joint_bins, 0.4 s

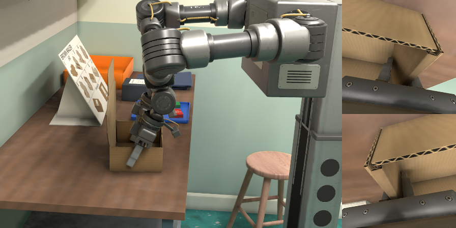R joints 88 7 -119 107 -67 -32 11, 500 -87 25, 39 -1 -92, 4 100 0, 14. L joints 88 16 -118 112 -67 -38 2, 510 134 36, 44 1 -90, 3 100 2, 30. Torso joints 745. Base. Camera 521 1539 653, -8 -94 -32, -100 8 4

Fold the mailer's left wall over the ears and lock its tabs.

128 129 128 128 129 128 128 32 129 137 127 132 130 126 121 54 128 128 128 128
